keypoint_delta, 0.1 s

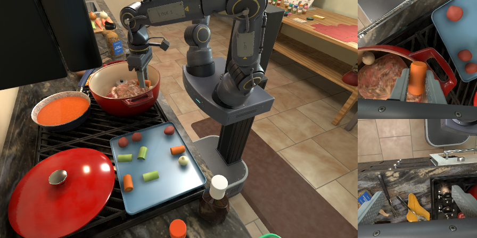R -149 273 1121, 0 100 0, 40 0 -92, 110. L -130 408 640, 0 100 0, -21 0 -98, 25. Base. Camera 575, 0 68 73, 100 0 0

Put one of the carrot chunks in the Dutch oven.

R500500500500500500500500500 L488533531497500506504500495 B500500500
